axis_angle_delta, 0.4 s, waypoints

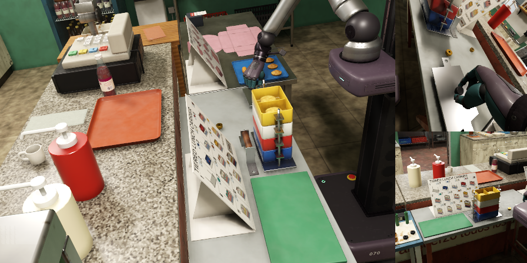R 416 -208 44, 0 1 -100, 71 71 1, 9, tips 15 29 124, 16 62 125, 6 44 69, -10 40 61, -21 40 55. Base. Camera 688 1254 872, 1 -83 -56, -99 7 -13

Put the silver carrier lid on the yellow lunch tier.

position: 0.1 1.5 10.7; gripper: 0.0; thumb: 0.1 1.1 -0.2; index: 0.1 -1.1 -0.3; middle: 0.0 0.0 -0.4; ring: 0.0 0.0 -0.3; little: 0.0 0.1 -0.3
base: 0.0 0.0 0.0
